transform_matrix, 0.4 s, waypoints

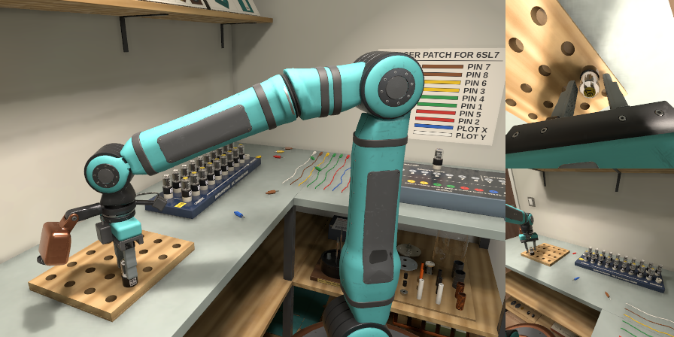R 574 106 64, 0 0 -100, -71 71 0, 42. Base. Camera 227 745 514, 11 -94 -33, -99 -11 -2
matrix: -0.706 -0.708 -0.001 0.574 -0.708 0.706 -0.001 0.106 0.001 0.000 -1.000 0.064; gripper: 0.042
base: 0.000 0.000 0.000

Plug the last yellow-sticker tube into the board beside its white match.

matrix: -0.706 -0.709 0.000 0.574 -0.709 0.706 0.000 0.106 0.000 0.000 -1.000 0.062
